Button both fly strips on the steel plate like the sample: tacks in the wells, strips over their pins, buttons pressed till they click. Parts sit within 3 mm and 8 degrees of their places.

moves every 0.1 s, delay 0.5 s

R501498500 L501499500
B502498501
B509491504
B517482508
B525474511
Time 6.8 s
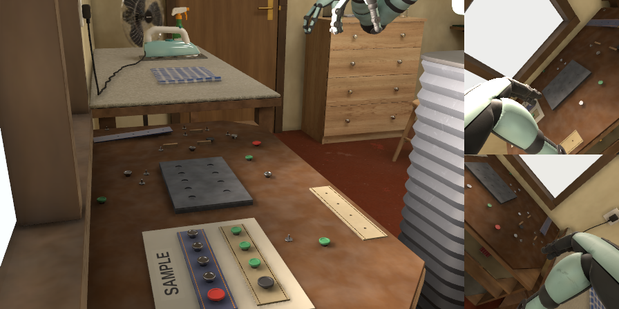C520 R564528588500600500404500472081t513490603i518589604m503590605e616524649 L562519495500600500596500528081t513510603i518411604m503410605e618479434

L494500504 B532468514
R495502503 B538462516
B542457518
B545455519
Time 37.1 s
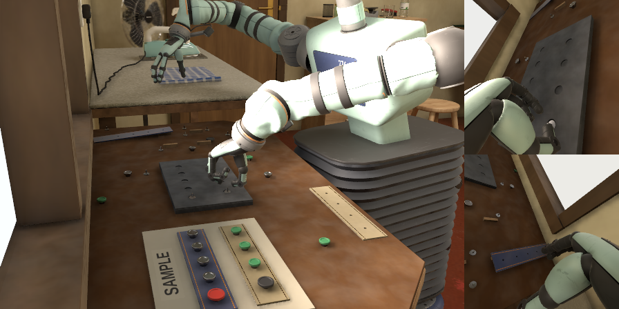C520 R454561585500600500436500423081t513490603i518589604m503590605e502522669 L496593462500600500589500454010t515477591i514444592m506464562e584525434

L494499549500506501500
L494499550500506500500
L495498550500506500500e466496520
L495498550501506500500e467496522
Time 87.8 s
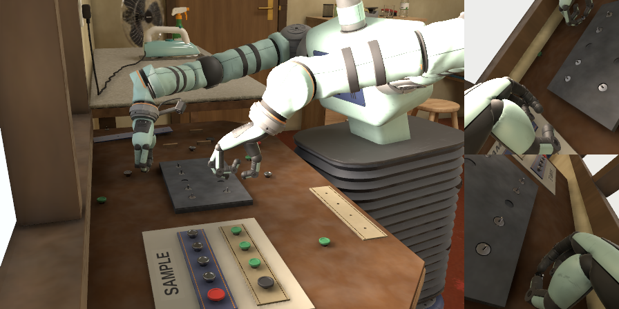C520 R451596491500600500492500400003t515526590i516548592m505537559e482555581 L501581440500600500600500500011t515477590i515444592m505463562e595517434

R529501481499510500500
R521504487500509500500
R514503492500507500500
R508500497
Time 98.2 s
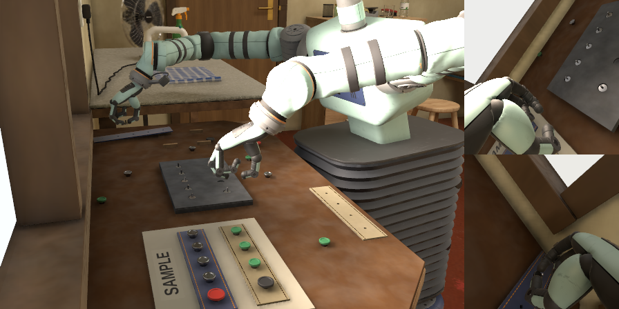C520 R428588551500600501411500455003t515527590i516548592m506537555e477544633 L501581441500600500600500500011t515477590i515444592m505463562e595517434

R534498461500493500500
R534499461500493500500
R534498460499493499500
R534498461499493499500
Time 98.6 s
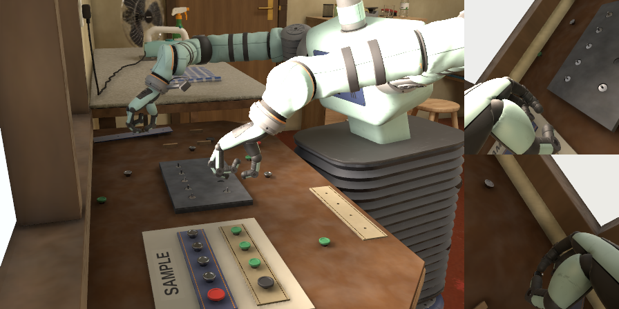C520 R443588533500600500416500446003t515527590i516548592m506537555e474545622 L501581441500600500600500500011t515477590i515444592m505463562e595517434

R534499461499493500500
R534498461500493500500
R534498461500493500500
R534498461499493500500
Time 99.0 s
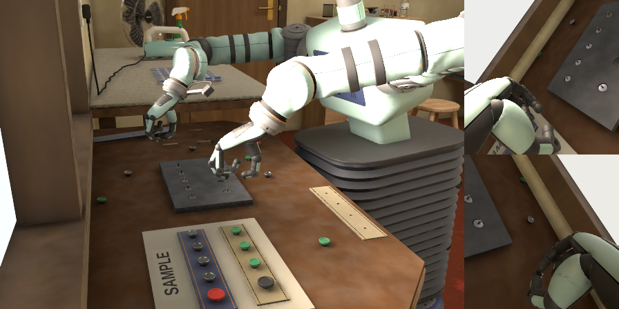C520 R458588515500600501422501437003t515527590i516548592m506537555e474546607 L501581441500600500600500500011t515477590i515444592m505463562e595517434

R534499461499493500500
R531500464499493500500
R527502470499493500500
R521503477499494500500
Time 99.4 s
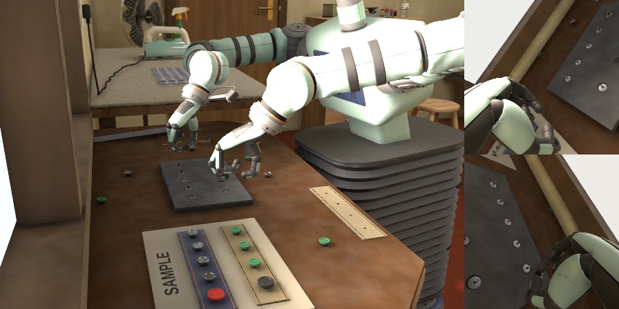C520 R473588497500600501429501429003t515527590i516548592m506537555e477546590 L501581440500600500600500500011t515477590i515444592m505463562e595517434

R514504484499495500500
R509502491499496500500
hold
hold
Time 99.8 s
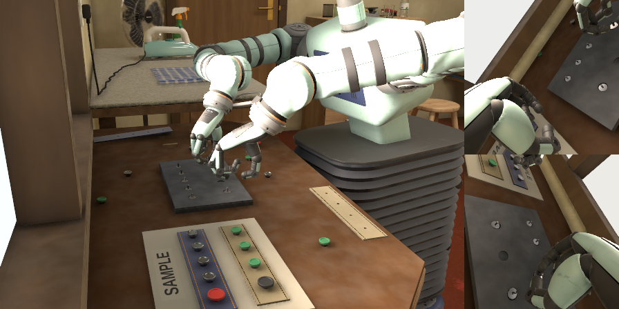C520 R487589480501600501437501422003t515527590i516548592m506537555e484547574 L501581440500600500600500500011t515477590i515444592m505463562e595517434

hold
hold
hold
R500498502
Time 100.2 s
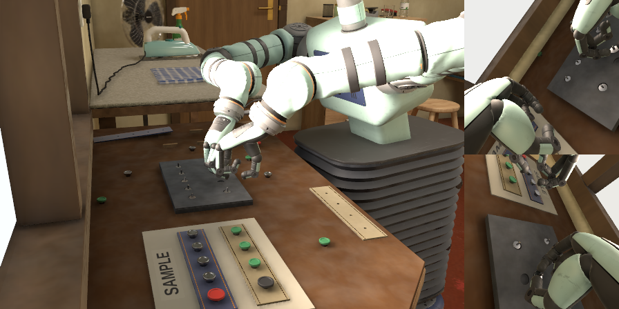C520 R492590474501600501443501418003t515527590i516548592m506537555e489548566 L501581440500600500600500500011t515477590i515444592m505463562e595517434

hold
R500498502
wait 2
R502504501500500501500
R503510500
R502510500
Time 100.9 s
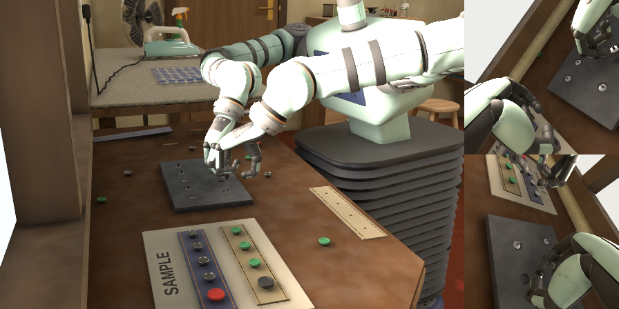C520 R492590474501600500443501418003t515527590i516548592m506537555e489549567 L501581440500600500600500500011t515477590i515444592m505463562e595517434

R501507500
R501504501e501501498
R501502501
hold
hold
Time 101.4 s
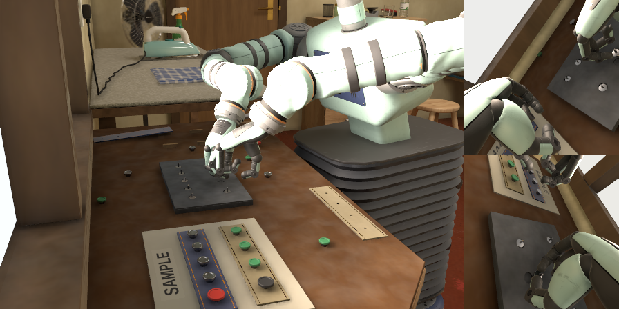C520 R493593474500600501443500418003t515527590i516548592m506537555e490550566 L501581440500600500600500500011t515477590i515444592m505463562e595517434

hold
Rt501502499i500498499
Rt500501500i500499500
Rt500499500i500501500
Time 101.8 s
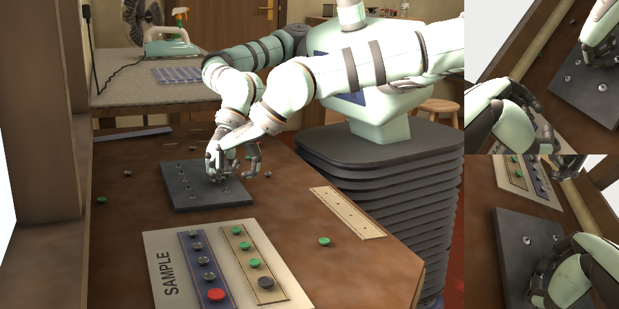C520 R493596473500600500443500418003t515527590i516548592m506537555e490551566 L501581440500600500600500500011t515477590i515444592m505463562e595517434

Rt500498500i500502500
Rt500497500i500503500
Rt499492501i499509500m500500503
Rt498488500i498514499m500500505
Rt498485501i498517499m500500505
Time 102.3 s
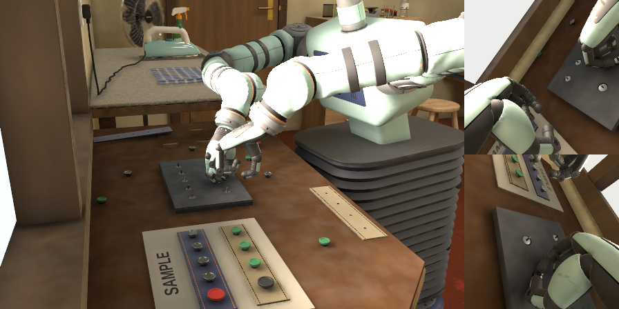C520 R493596473500600500443500418003t515527590i516548592m506537555e490551566 L501581440500600500600500500011t515477590i515444592m505463562e595517434

Rt499486504i498515503m500500504
Rt499492503
R501498502
Ri500503500m500500501
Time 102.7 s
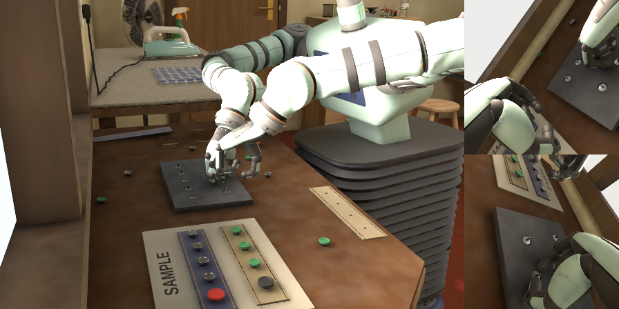C520 R493596473500600500443500418009t515523591i516552592m506537556e490551566 L501581440500600500600500500011t515477590i515444592m505463562e595517434

R500498501t500498500
R500494501
R501492502
R501492502t500500499
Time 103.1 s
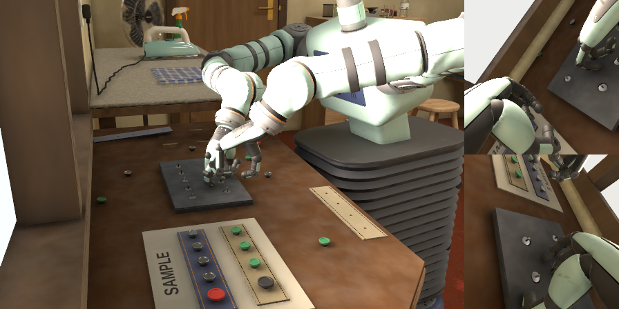C520 R493595473500600500443500418033t513508594i513570594m506537561e490551566 L501581441500600500600500500011t515477590i515444592m505463562e595517434

R497490507500498500500i499499500
R490486516500495500500t500501500
R482486526499491500500i500499500
R476489535500489499500
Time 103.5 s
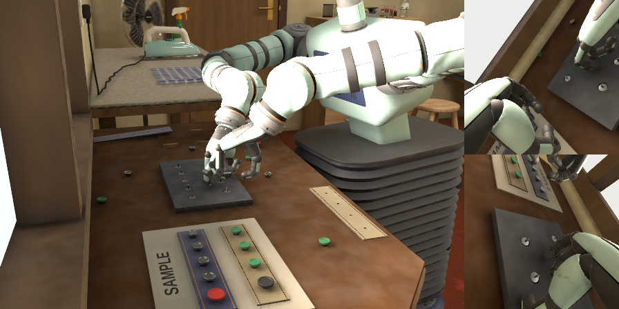C520 R493595473500600501443500418036t512506594i513573594m506537562e490550566 L501581440500600500600500500011t515477590i515444592m505463562e595517434

R472492540500488499500
R471496542500488499500
R470498543500488499500
R470499543501488499500
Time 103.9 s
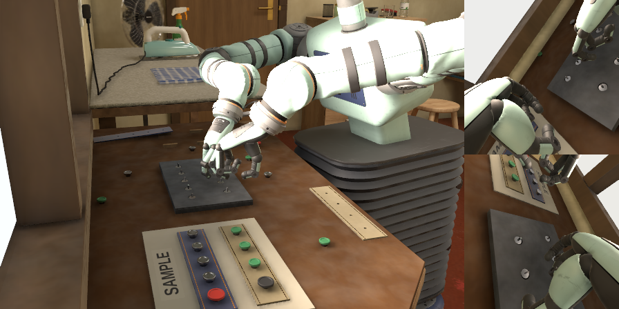C520 R491591476499600500446500416035t512506593i512572594m506537562e487548570 L501581440500600500600500500011t515477590i515444592m505463562e595517434

R470499543501488499500
R470499542500488499500
R470498542500488499500
R470498543500488499500
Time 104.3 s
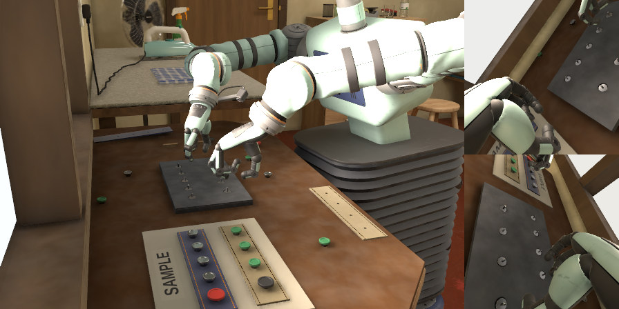C520 R479588492500600500461500408035t512507594i513572594m506537562e478550588 L501581441500600500600500500011t515477590i515444592m505463562e595517434

R471499542500488499500
R470499542501488500500
R470499542501488500500
R471499542500488499500
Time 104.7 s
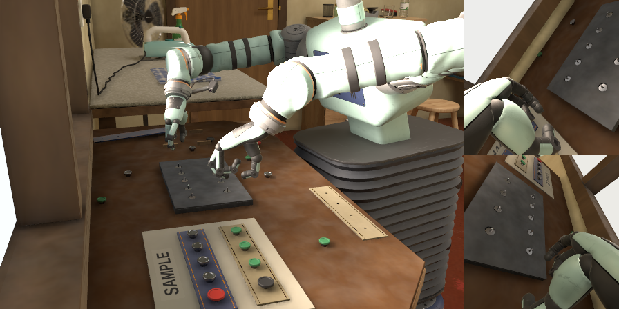C520 R465588511502600500479500402035t512507594i513572594m506537562e474552607 L501581441500600500600500500011t515477590i515444592m505463562e595517434

R471499542500488499500
R470498542501488500500
R473500539501488500500
R477504533500488500500
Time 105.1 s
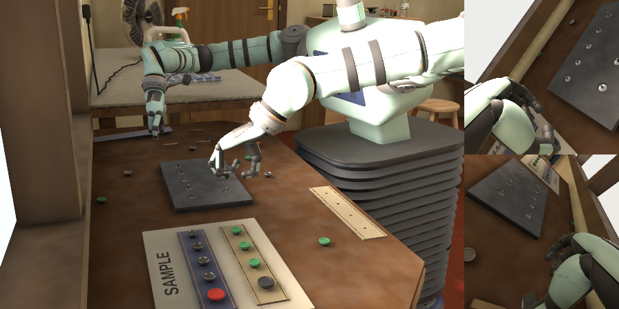C520 R450588532503600500499500400035t512507594i513572594m506537562e475553622 L501581441500600500600500500011t515477590i515444592m505463562e595517434

R483506525500489500500
R488504517501491500500
R494502510501494500500
R499500504501497500500
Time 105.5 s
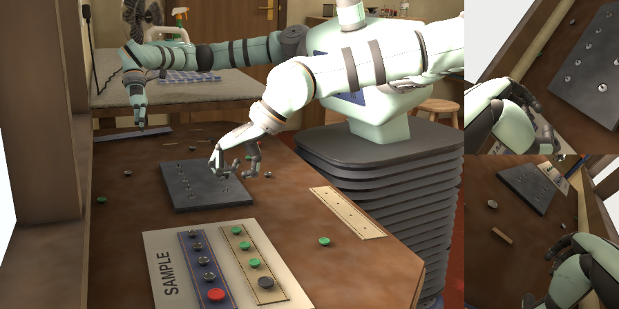C520 R438588547504600501515500401035t512507594i513572594m506537562e476553626 L501581441500600500600500500011t515477590i515444592m505463562e595517434

R501498502
hold
hold
hold
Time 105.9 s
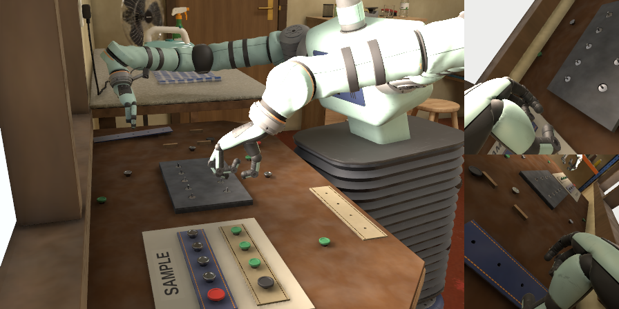C520 R429590559504600501531499405035t512507594i513572594m506537562e475553624 L500581441500600500600500500011t515477590i515444592m505463562e595517434

R501499500
hold
hold
R502498500
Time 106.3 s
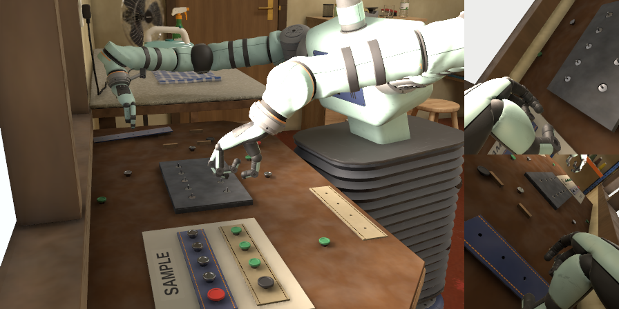C520 R429590560505600502534500406035t512507594i513572594m506537562e475552623 L501581441500600500600500500011t515477590i515444592m505463562e595517434

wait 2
R503506501
R504514502500501500500
R503514502
R503510502
R503506501
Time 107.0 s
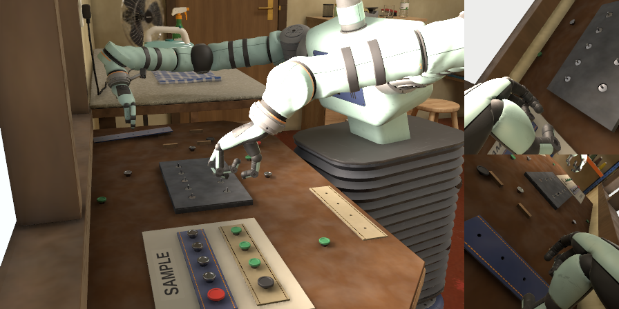C520 R429590560504600502534500406035t512507594i513572594m506537562e475553622 L501581441500600500600500500011t515477590i515444592m505463562e595517434

R502503500
R501501500
hold
hold
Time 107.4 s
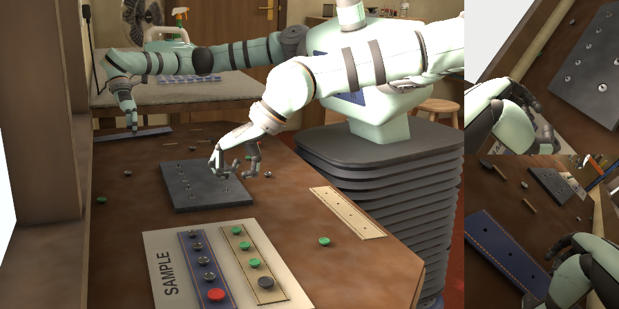C520 R430596560505600502533500406035t512507594i513572594m506537562e476556624 L501581441500600500600500500011t515477590i515444592m505463562e595517434

hold
Rt500504497i500495497
hold
Rt500505497i500496498
